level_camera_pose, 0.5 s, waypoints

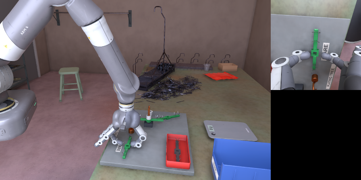R -34 543 763, 0 100 0, -99 0 16, 32, tips 0 -29 158, 30 123 158, 0 26 160, -30 124 158. Base. Camera 574, 0 36 93, 100 -1 0
R492636441500600500401500516032t500500500i500500500m500500500r500500500 B500500500

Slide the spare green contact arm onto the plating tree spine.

R492638440500600500401500516029t500501499m500497499r500499500
